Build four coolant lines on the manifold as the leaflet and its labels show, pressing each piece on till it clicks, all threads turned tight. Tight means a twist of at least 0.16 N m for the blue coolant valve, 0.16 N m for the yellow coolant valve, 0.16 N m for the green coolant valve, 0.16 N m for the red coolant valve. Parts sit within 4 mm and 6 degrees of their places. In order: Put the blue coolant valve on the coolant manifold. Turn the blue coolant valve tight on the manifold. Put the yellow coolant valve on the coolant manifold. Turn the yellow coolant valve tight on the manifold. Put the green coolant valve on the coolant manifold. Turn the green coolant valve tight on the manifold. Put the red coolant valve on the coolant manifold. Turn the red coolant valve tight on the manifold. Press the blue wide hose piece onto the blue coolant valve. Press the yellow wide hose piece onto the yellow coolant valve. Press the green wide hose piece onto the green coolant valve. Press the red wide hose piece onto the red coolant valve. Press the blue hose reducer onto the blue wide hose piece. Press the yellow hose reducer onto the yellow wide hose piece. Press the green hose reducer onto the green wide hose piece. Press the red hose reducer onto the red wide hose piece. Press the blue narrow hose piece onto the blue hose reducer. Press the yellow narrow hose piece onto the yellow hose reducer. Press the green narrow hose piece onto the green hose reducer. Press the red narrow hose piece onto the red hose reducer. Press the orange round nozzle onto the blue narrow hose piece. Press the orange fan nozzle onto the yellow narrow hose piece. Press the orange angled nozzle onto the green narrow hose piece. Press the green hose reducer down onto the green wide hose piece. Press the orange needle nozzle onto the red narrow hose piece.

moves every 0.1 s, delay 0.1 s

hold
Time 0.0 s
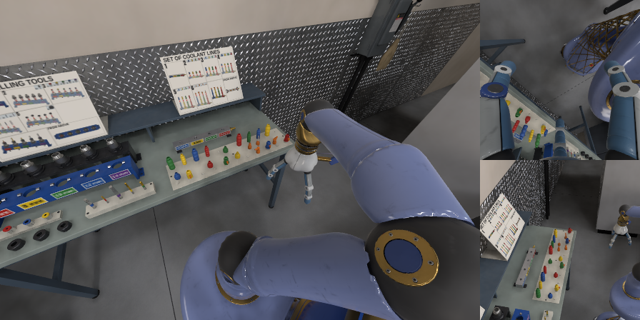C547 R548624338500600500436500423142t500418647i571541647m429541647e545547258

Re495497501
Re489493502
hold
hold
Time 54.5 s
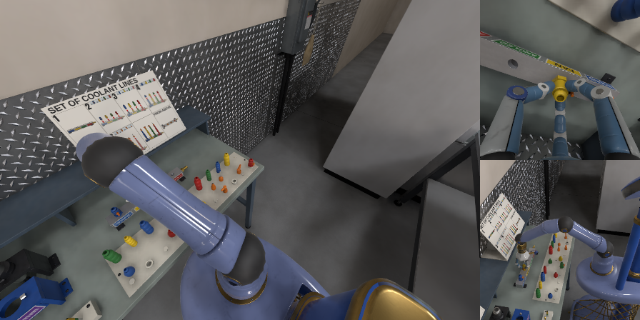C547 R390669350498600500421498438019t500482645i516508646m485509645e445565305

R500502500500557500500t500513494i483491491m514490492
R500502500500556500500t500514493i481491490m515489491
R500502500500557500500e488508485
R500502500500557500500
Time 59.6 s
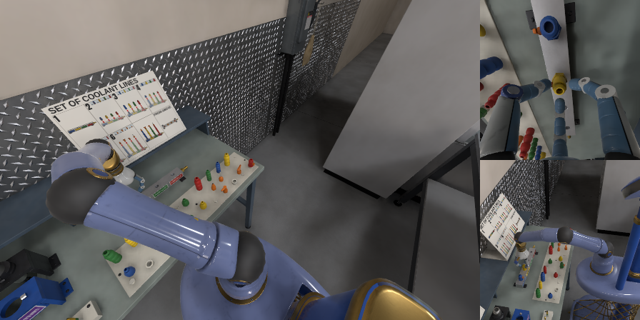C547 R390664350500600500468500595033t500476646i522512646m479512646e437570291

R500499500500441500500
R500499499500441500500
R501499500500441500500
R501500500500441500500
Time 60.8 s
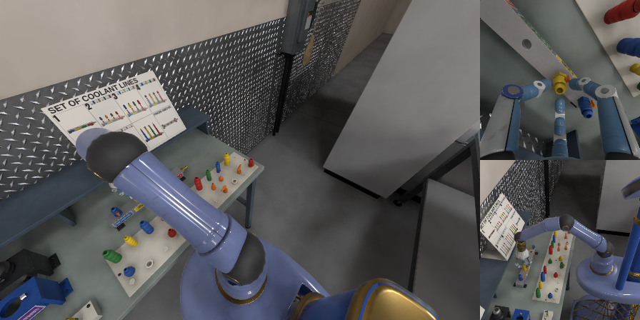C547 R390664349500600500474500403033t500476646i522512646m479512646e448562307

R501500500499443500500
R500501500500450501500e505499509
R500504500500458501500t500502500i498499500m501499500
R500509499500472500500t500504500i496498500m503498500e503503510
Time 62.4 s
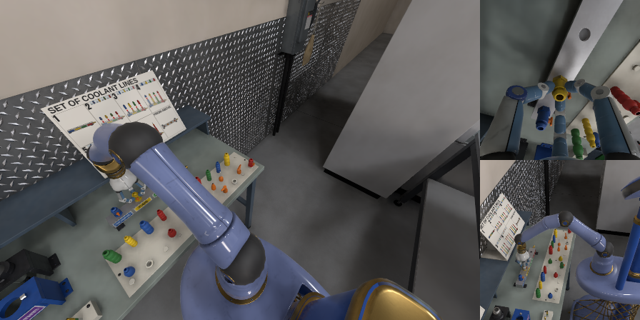C547 R390669349500600500569500428019t500482645i515509645m485509645e452564315

R500499499500546500500
R500499499500554500500
R500499500500557500500
R500499500500557500500e490501485
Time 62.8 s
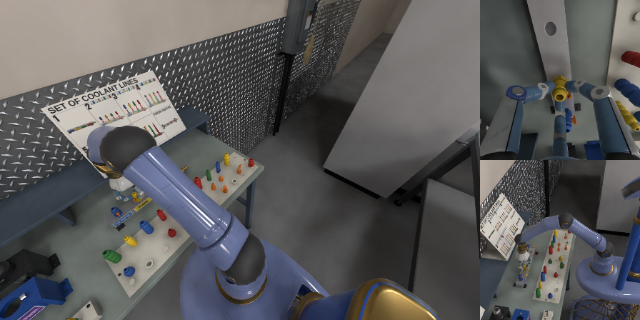C547 R390669349500600500511500401019t500482645i515508645m485509645e450564312

R500499500500558500500
R500499500500557499500
R500499500499557499500m520487487
R500500500500557500500
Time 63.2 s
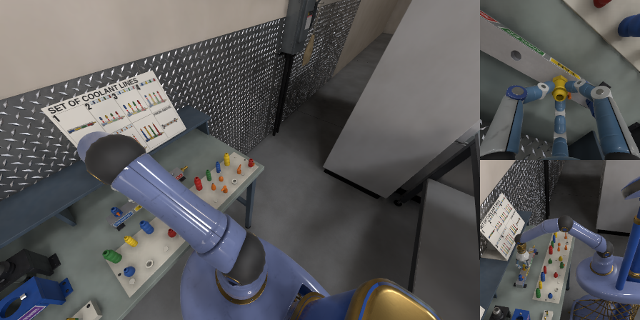C547 R390669349500600500434500425019t500482645i515509645m485509645e446564306

R500500500500556500500
R500500500500557500500e490505485
R500500500500557500500
R500500500500557499500
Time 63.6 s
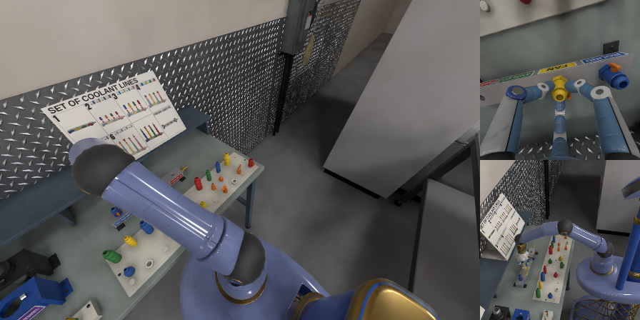C547 R390668350500600500400500497019t500482645i515509645m485509645e443566301

R500500500499558499500
R500500500500558500500
R500500500500557500500e490508486
R500500500500557500500
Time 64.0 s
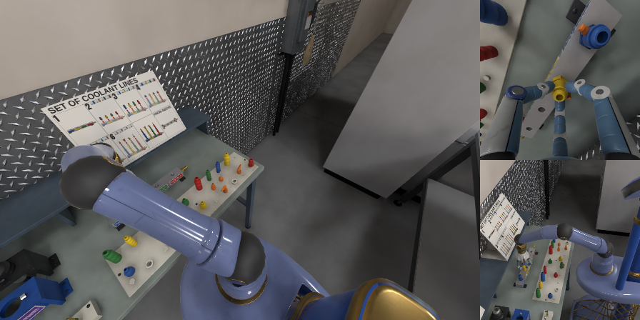C547 R390668350500600500430500572019t500482645i515509645m485509645e439568296

R500500500500556500500
R500500500500556500500
R500500501500557499500
R500500500500557499500e491512489
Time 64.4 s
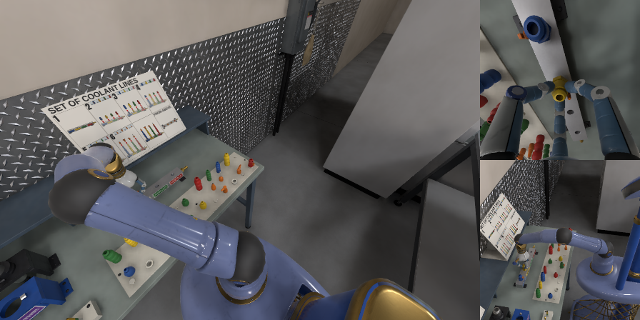C547 R390669350500600500504500600019t500482645i515509645m485509645e435572292

R500501501500557500500
R500501500500557500500
R500501500500558499500t500518491i480487487
R500501501500557499500e491513490
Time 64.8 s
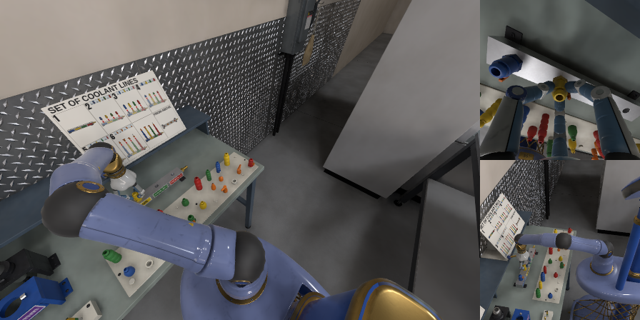C547 R390668350500600500576500565019t500482645i515509645m485509645e432576288

R500501501500557499500
R500501501500557499500
R500501501500558499500
R500501501501558499500e494513491
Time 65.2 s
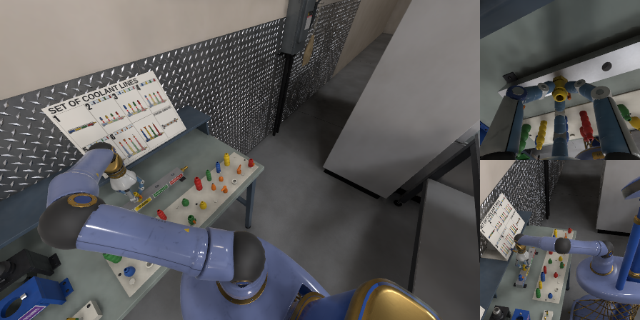C547 R390669350500600499599500490019t500482645i515509645m485509645e429581284

R500501501501558499500
R500501501500552499500
R500501501500541500500
R500501501500526500500e497507497
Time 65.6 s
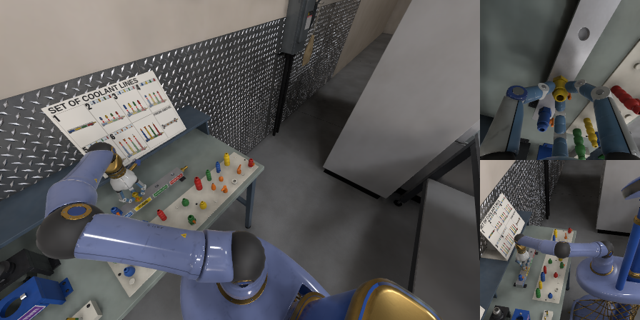C547 R390668350500600500564500423019t500483645i515509645m485509645e427585281

R500501501500512500500t500516492i481486488
hold
hold
Rt500512494i485490491m515490491
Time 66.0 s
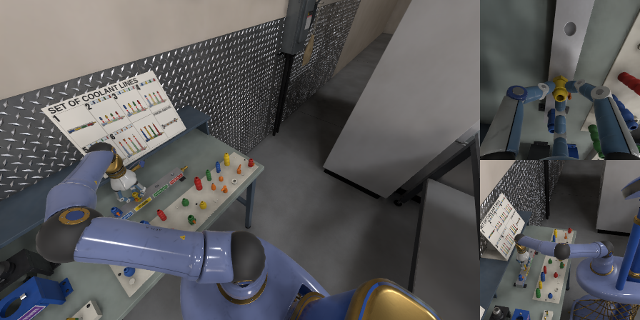C547 R390668350500600500550500414019t500482645i515509645m485509645e426587280

R500500501t500504498i495496497m505496497
Rt500499500i501500500m499500500
R500499501500498500500t500499500i501500500m499500500
R500494501500495500500t500498500i501501500m499501500
R501490500500491500500t500498500i501501500m499501500
R501490500500483500500t500498500i501501500m499501500
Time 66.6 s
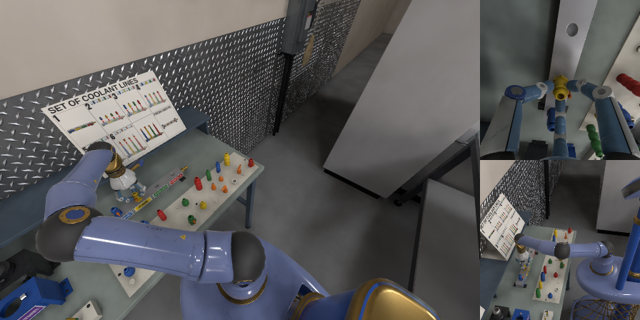C547 R390667350500600500554500416025t500480645i518511646m482511645e426586281

R500493499500474500500t500498500i502501500m499500500
R500497500500460500500t500497500i503501500m498501500
R500498500500449500500t500497501i503501501m497501501e504492504
R500499500500444501500
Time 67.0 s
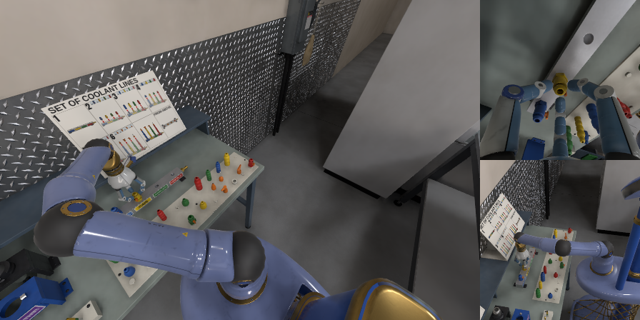C547 R390665350500600500586500448029t500477645i520512646m481512645e428582282

R500500499500442501500
R500500499500442501500t500499500
R500499500500443501500m499500500e506490507
R500499500500443500500
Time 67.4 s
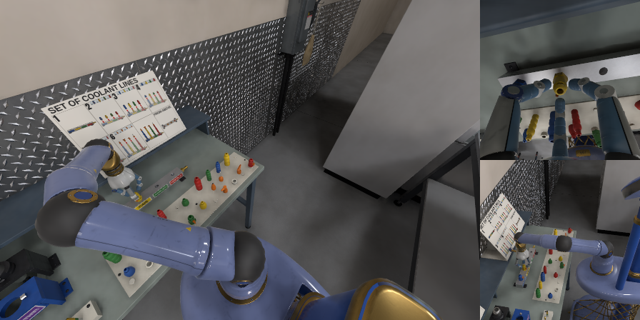C547 R390665350500600500596500528033t500475646i521512647m479512646e431578284

R500499500500443500500
R500499500500443501500
R500499500500442501500
R500499500500443501500e508491508
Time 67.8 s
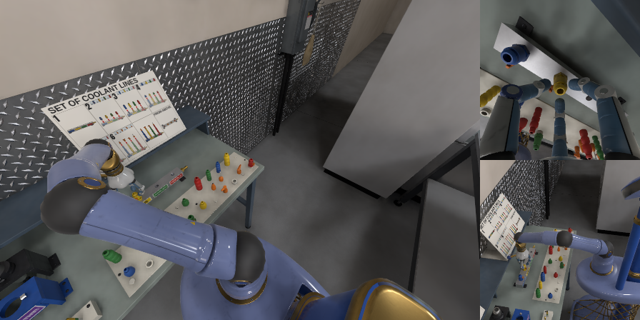C547 R390664350500600500545500589033t500475646i521512647m479512646e434573288

R500500500500443500500
R500500500500442500500
R501499500500442500500
R501499500500442501500
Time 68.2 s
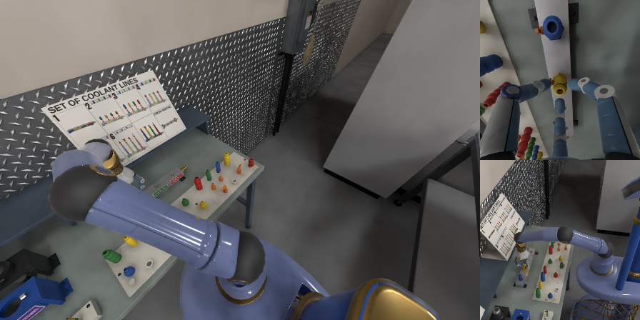C547 R390664350500600500464500593033t500475646i521512647m479512646e437569292

R500500499500443501500
R500500500500443500500e507494510
R500499500500442500500
R500499500500442500500
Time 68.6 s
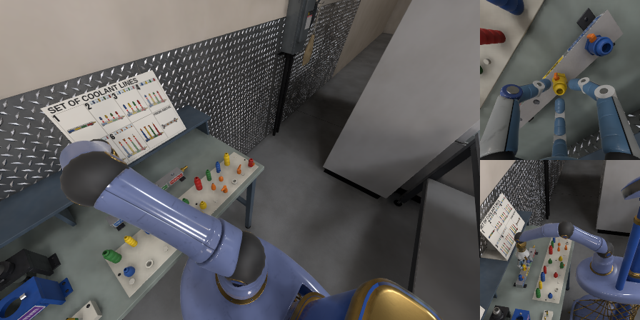C547 R390664349500600500407500537033t500475646i521512647m479512646e441566297

R501499500500443500500
R500499500500443500500
R500500500500443500500e507497510
R500500500500442500500
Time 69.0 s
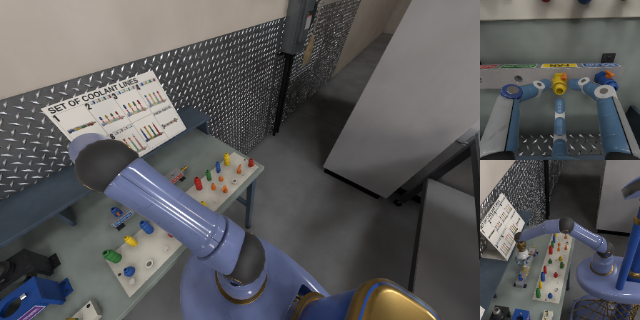C547 R390664349500600500410500456033t500475646i521512647m479512646e445564302

R500500499500443500500
R500499500500443501500
R500499500500442500500
R501499500500443500500
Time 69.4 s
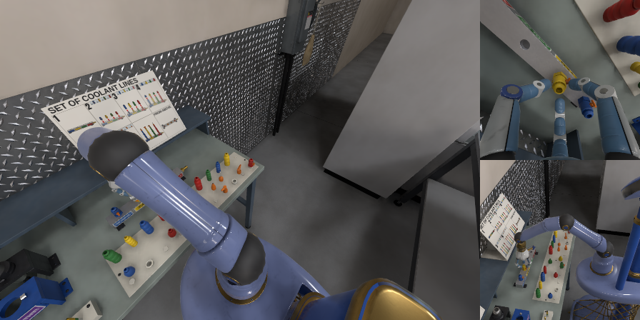C547 R390664349500600500472500404033t500475646i521512647m479512646e448562307

R500500500500445500500e506499510
R501501500500451500500
R500504499500459500500t500502500i498499500m502499500
R500509500500472500500t500504500i496497500m504498500
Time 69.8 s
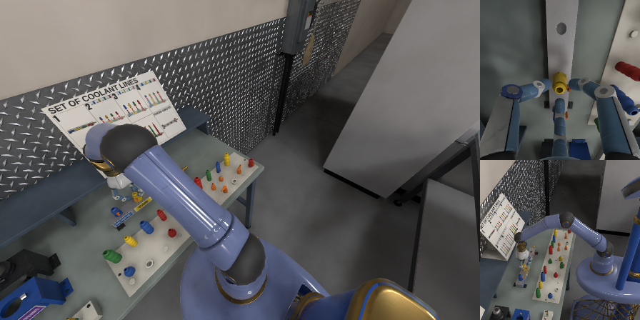C547 R390665349500600500545500411033t500475646i521512647m479512646e451562312

R500513500500484500500i496497500
R500509500t500504500i495497500m504498500
Rt500504500i496498500m504498500
R500500500500500501500t500504500i499500499m504498500
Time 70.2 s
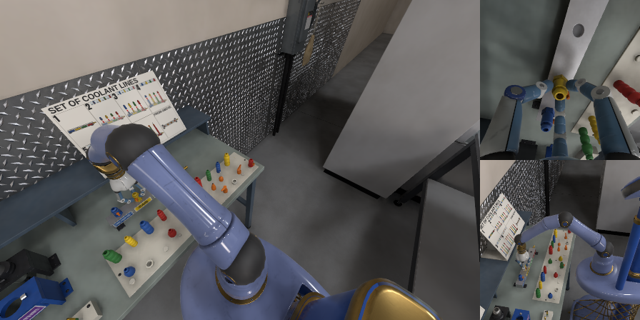C547 R390669349501600500563500422024t500479646i517510647m483510646e451564314

Rt500507497i489494494m509495495
Rt500513493i482489489m516491490
Rt500516491i477487486m519489487
R500499500500502500500i479487487m518490489
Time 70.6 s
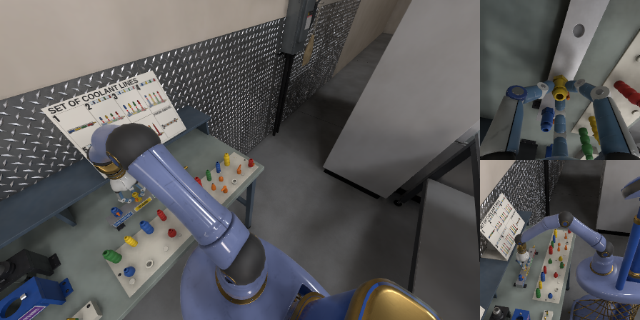C547 R390669349500600500563500422019t500481646i515509646m486508645e451564314

R500499500500512500500t500516492i478487486m519489488
R500499500500524500500t500517491i477486485m520488487
R500499500500540500500
R500499500500553500500t500518490i475486483m521487485
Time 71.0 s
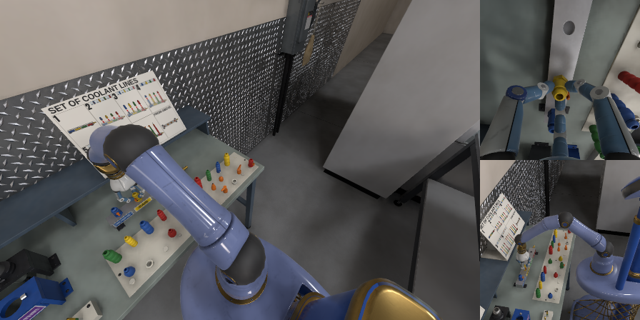C547 R390669349500600500542500409019t500482646i515509646m486508645e451564313

R499499500500558500500t500521489i473484481m524486483e490502485
R499499500499560500500t500523487i470482478m527484480
R500500500499560500500t500524485i469481476m529484478
R500500500500559500500i469482476m528484478
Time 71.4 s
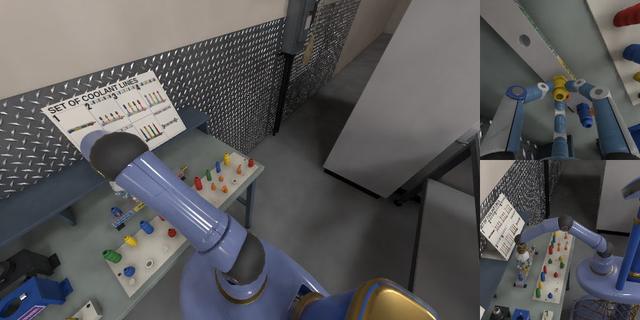C547 R390669349500600500462499407018t500482645i515508646m486508645e447564308

R500500500500560499500t500524486m528484479e489504484
R500500500500560499500
R500500500500559500500t500525485i468481474m529483477
R500500500500558500500
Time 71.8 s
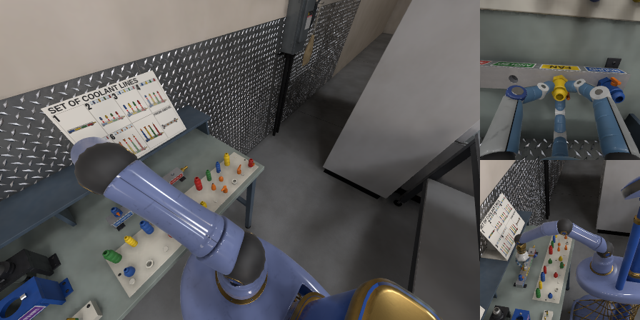C547 R390669350500600500405500468018t500482645i515508646m486508645e443566303

R500500500500559500500
R500500500500560499500e490508486
R500500500500560499500
R500500500500559500500
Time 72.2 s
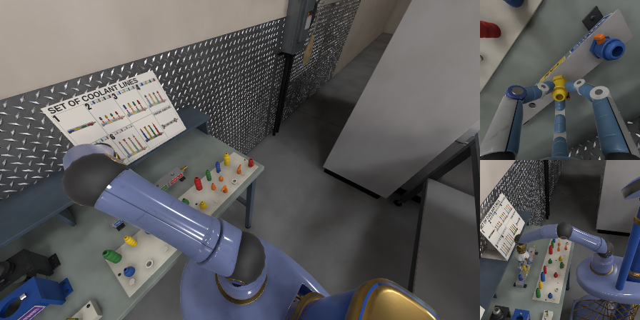C547 R390669350500600500414500551018t500482645i515508645m486508645e439568298

R500500500500559500500e491508487
R500500500500559500500
R500500500500559499500
R500500500500560500500e491511488
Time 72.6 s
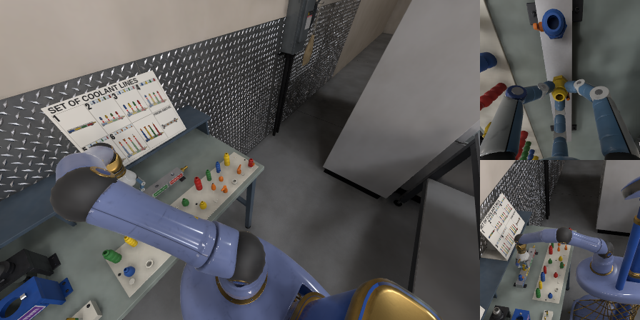C547 R390669350500600500481500598018t500482645i515508645m486508645e436571292

R500501500500560500500
R500501500500559500500
R500501500500559499500
R500501500500560499500e491513489
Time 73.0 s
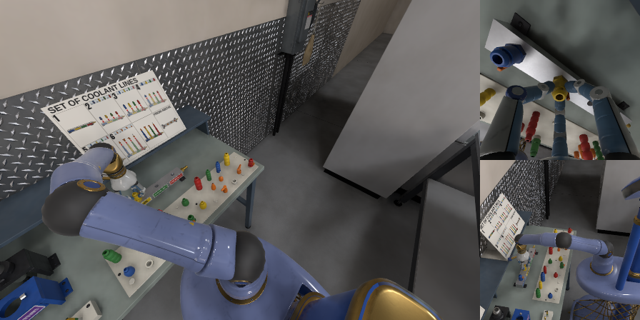C547 R390669350500600500561500579018t500482645i515508645m486508645e432575288

R500501500500560499500
R500501500500559500500
R500501500500559500500
R499501501500558499500e493514493
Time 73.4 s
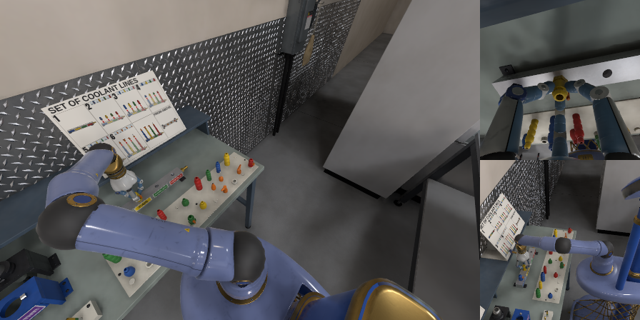C547 R390669350500600500600500505018t500482645i515509645m486508645e429580284

R499501501500552499500
R500501501500544500500
R500501502500535500500i465483474m526479478
R501501503500528499500i463486474m523477479e496509499
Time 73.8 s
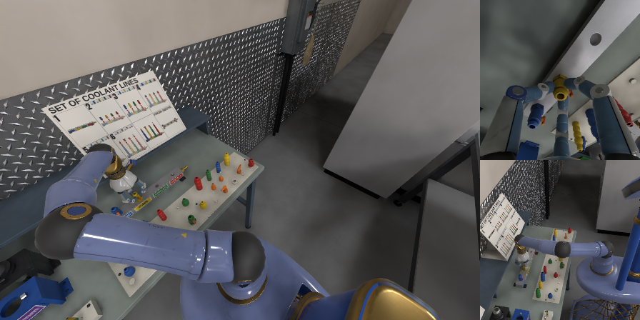C547 R390669349500600500580500440019t500483645i519504646m491512644e427585281

R501501503500522499500
R502501503500516500500t501525485i461488474m520476480
R502501503500510500500t501525485i460490473m519474480
Rt501525485i459491473m517473480
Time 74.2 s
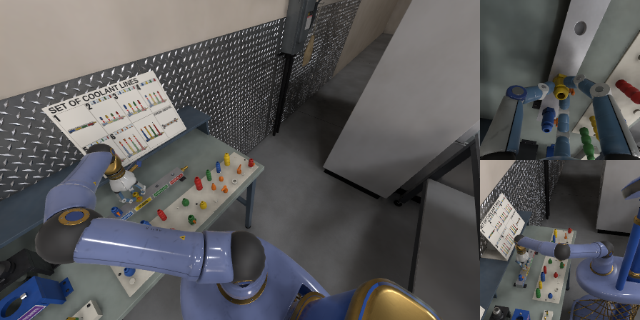C547 R390669349500600500561500421019t500483645i521503646m493513644e426587280

hold
Rt501525485i458493473m516471480
Rt501519489i466491479m516478484
R501500501t500507497i488497496m506493496
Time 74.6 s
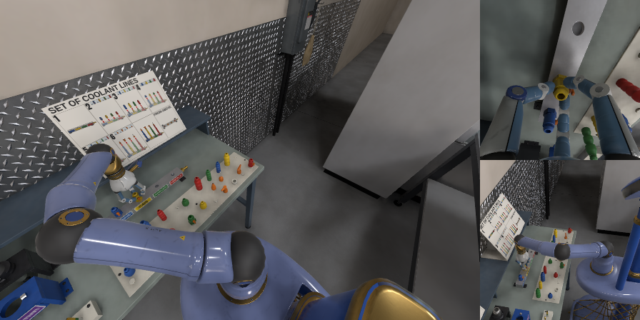C547 R390669349500600500560500420019t500483645i520503645m493513644e426587280

R500500499t500499500i501500501m501500500
Rt500499500i502500501m500500499
Rt500499500i502501500m499500500
Rt500498499i502502499m498500499
R500499500
